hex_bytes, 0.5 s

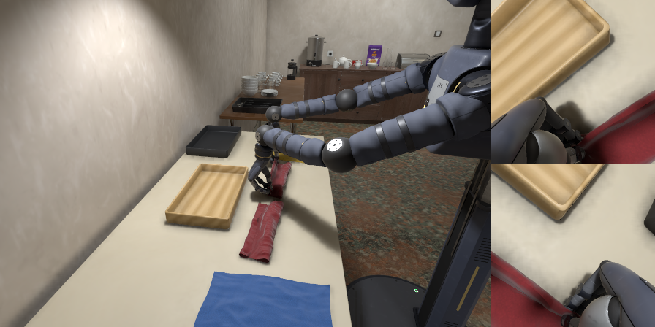R 129 579 1191, 51 86 -10, -84 52 16, 0, tips 14 34 123, 20 45 124, 4 44 124, -13 47 122, -27 49 110. L 83 576 959, 51 85 -10, 84 -52 -16, 0, tips 15 -38 125, 22 -49 125, 3 -46 125, -13 -47 122, -28 -49 110. Base. Camera 1409, 0 44 90, 100 1 0

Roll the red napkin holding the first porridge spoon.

800800800800800800BCC7E768B87E8159D385B7EE96E83680A8EE7FE7FE8FE7F7800800800800800800B877D2A308AF81A6258647EF6AB83D7FE7107F980071E800800800800
